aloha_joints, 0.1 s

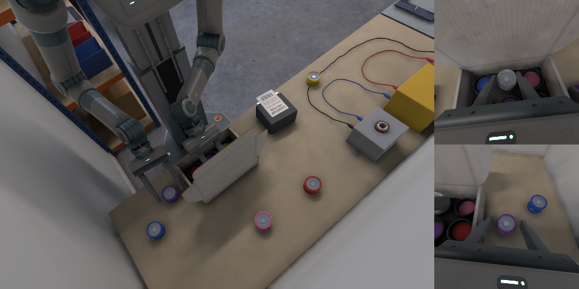R joints -28 15 -7 119 -8 -51 27, 404 -299 39, 66 -9 -75, -14 -99 0, 79. L joints -1 -6 -52 93 -38 -72 55, 464 -98 48, 67 1 -74, 1 -100 0, 55. Torso joints 916. Base. Camera 818 -243 908, -45 19 -87, 60 79 -14
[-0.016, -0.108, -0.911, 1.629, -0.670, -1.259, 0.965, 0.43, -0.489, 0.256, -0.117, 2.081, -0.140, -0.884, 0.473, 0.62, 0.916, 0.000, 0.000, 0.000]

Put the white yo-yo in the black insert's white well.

[-0.016, -0.108, -0.911, 1.627, -0.670, -1.259, 0.966, 0.52, -0.494, 0.254, -0.115, 2.079, -0.144, -0.870, 0.475, 0.39, 0.916, 0.000, 0.000, 0.000]
